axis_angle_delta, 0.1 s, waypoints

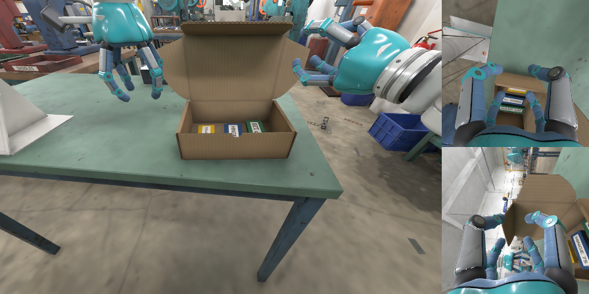R 494 -162 216, 89 45 7, -26 64 -72, 48, tips 0 -31 123, 30 0 123, 0 30 123, -35 0 123. L 479 155 151, 0 1 -100, 52 85 1, 59, tips 0 36 123, 36 0 123, 0 -36 123, -36 0 123. Base. Head 0 40. Camera 161 0 268, 77 0 -64, 0 -100 0

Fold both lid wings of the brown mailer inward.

right position: -0.4 -1.5 0.3; rotation: 0.35 0.90 -0.25 14.7; gripper: 4.9; thumb: 0.0 -0.1 0.0; index: 0.1 0.0 0.0; middle: 0.0 0.0 0.0; ring: 0.4 0.0 0.1
left position: 0.0 0.0 0.0; gripper: 5.9; thumb: 0.0 0.0 0.0; index: 0.0 0.0 0.0; middle: 0.0 0.0 0.0; ring: 0.0 0.0 0.0
base: 0.0 0.0 0.0
head: -0.4 0.0
